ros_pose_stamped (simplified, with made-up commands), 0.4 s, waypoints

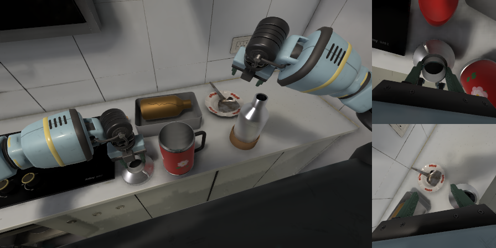R 542 -356 291, 51 -31 -80, -69 -70 -18, 80. L 451 86 64, -1 0 -100, 7 -100 0, 54. Base. Head -16 49. Camera 125 -21 609, 63 -18 -76, -27 -96 0
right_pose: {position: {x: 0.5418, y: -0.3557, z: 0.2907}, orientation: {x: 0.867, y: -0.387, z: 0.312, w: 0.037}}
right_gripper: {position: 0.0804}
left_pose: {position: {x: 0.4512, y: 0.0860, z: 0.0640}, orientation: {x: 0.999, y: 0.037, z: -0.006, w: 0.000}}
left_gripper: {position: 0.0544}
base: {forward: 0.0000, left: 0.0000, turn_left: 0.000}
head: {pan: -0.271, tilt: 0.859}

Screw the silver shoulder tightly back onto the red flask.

right_pose: {position: {x: 0.4435, y: -0.3697, z: 0.2951}, orientation: {x: 0.892, y: -0.264, z: 0.352, w: 0.103}}
left_pose: {position: {x: 0.4511, y: 0.0863, z: 0.0627}, orientation: {x: 0.999, y: 0.037, z: -0.006, w: 0.001}}
left_gripper: {position: 0.0445}
base: {forward: 0.0000, left: -0.0001, turn_left: 0.000}
